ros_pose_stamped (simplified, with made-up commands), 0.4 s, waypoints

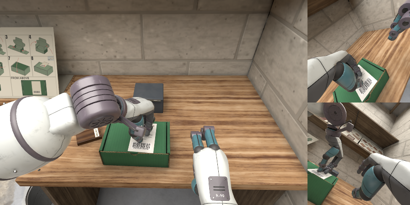R 551 -194 959, 80 18 -57, 55 13 82, 56, tips 21 20 153, 30 96 154, 6 97 154. L 612 -27 912, 5 -1 -100, -97 22 -5, 9, tips 21 -43 153, 30 -72 154, 6 -73 154. Base. Camera 236 -166 1379, 73 20 -65, 25 -97 -1
right_pose: {position: {x: 0.5509, y: -0.1943, z: 0.9590}, orientation: {x: 0.552, y: 0.691, z: 0.363, w: 0.292}}
right_gripper: {position: 0.0563}
right_thumb: {thumb_x: 0.0211, thumb_y: 0.0198, thumb_z: 0.1533}
right_index: {index_x: 0.0304, index_y: 0.0963, index_z: 0.1545}
right_middle: {middle_x: 0.0061, middle_y: 0.0966, middle_z: 0.1542}
left_pose: {position: {x: 0.6123, y: -0.0266, z: 0.9124}, orientation: {x: -0.624, y: 0.781, z: -0.020, w: 0.018}}
left_gripper: {position: 0.0094}
left_thumb: {thumb_x: 0.0208, thumb_y: -0.0428, thumb_z: 0.1529}
left_index: {index_x: 0.0296, index_y: -0.0725, index_z: 0.1544}
left_middle: {middle_x: 0.0060, middle_y: -0.0727, middle_z: 0.1545}
base: {forward: 0.0000, left: 0.0000, turn_left: 0.000}

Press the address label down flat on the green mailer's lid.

right_pose: {position: {x: 0.5516, y: -0.1941, z: 0.9585}, orientation: {x: 0.552, y: 0.692, z: 0.363, w: 0.292}}
right_gripper: {position: 0.0565}
right_thumb: {thumb_x: 0.0213, thumb_y: 0.0195, thumb_z: 0.1533}
right_index: {index_x: 0.0303, index_y: 0.0964, index_z: 0.1545}
right_middle: {middle_x: 0.0061, middle_y: 0.0967, middle_z: 0.1541}
left_pose: {position: {x: 0.5876, y: -0.0488, z: 0.9229}, orientation: {x: -0.624, y: 0.781, z: -0.019, w: 0.018}}
left_gripper: {position: 0.0085}
left_thumb: {thumb_x: 0.0218, thumb_y: -0.0438, thumb_z: 0.1529}
left_middle: {middle_x: 0.0060, middle_y: -0.0727, middle_z: 0.1544}
